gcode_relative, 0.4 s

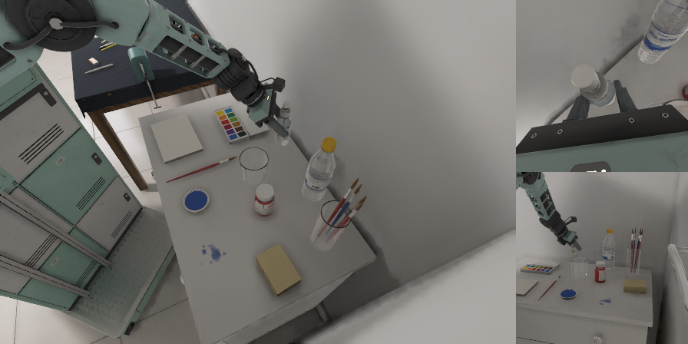R 774 389 109, 64 15 -76, 22 -97 0, 42. Camera 888 -150 646, -20 55 -81, 94 35 1

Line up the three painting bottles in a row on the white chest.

G91 G1 X3.5 Y-4.8 Z5.0 A0.0 B0.0 C0.0 S32.2
